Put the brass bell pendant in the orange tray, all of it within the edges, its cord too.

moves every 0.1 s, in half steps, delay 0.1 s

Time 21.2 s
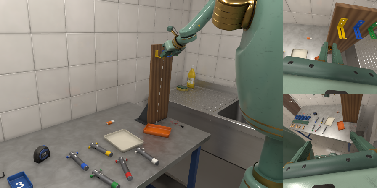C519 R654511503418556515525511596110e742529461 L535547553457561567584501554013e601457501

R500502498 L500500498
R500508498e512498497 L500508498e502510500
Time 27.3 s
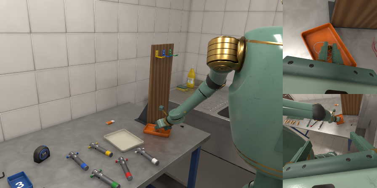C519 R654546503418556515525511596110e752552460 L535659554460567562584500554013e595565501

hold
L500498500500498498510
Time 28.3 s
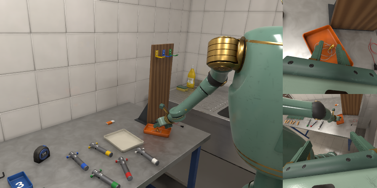C519 R654546503418556515525511596110e752552460 L536655554460567563584499555042e597561503

L509444487500500502515
L513438483504500504500
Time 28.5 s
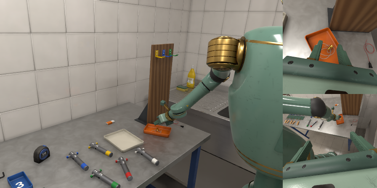C519 R654546503418556515525511596110e752552460 L536650553460567563584499555042e600556504

L514432479508500505510
L514436479508500505500
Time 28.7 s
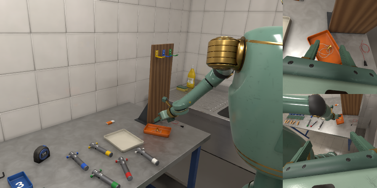C519 R654546503418556515525511596110e752552460 L538644551459566563584499554057e604552505

L512448481506500505503
L509464487506500503500e522478496
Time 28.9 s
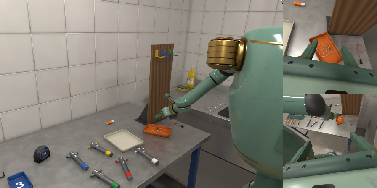C519 R654546503418556515525511596110e752552460 L539637548458563565584499554067e608548504

L503478492e510484499
L500490496e504492500
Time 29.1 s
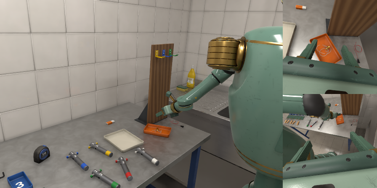C519 R654547503418556515525511596110e752552460 L541632547457561567584499554070e611545503

L500496498e502498500
Le502500500
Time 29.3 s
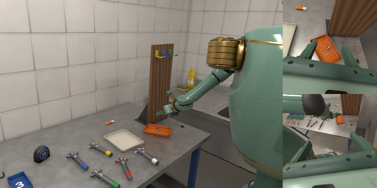C519 R654546503418556515525511596110e752552460 L540631547457561567584499554070e611544503

hold
hold
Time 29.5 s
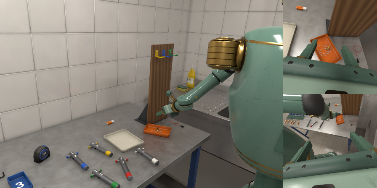C519 R654546503418556515525511596110e752552460 L541631546457561567584499554070e611544503

L500500500
hold
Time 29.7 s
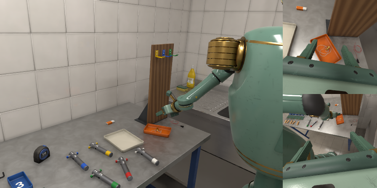C519 R654546503418556515525511596110e752552460 L540631546457561567584499554070e611544503

hold
hold
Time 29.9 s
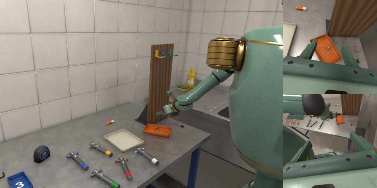C519 R654546503418556515525511596110e752552460 L540631546457560567584499554070e611544503

hold
hold
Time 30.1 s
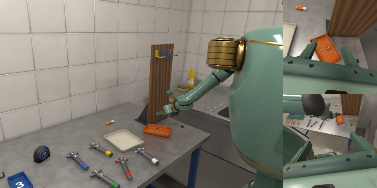C519 R654546503418556515525511596110e752552460 L541631546457560567584499554070e612544503

done
